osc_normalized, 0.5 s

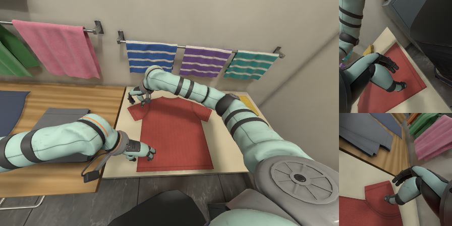R 595 -94 834, 0 0 -100, 72 69 0, 37, tips 13 15 104, 18 64 105, 3 64 105. L 327 -39 844, 0 0 -100, 27 96 0, 37, tips 13 -15 104, 18 -64 105, 4 -64 105. Base. Head -26 39. Camera 194 -38 1263, 53 -34 -78, -42 -90 10

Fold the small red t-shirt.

[0.111, 0.056, -0.074, 0.000, 0.001, 0.155, 0.10, 0.000, 0.000, 0.000, 0.000, 0.000, 0.000, 0.000, 0.000, 0.000, 0.002, 0.005, -0.105, 0.001, 0.000, -0.039, 0.10, 0.000, 0.000, 0.000, 0.000, 0.000, 0.000, 0.000, 0.000, 0.000, 0.000, 0.000, 0.000, 0.000, 0.000]
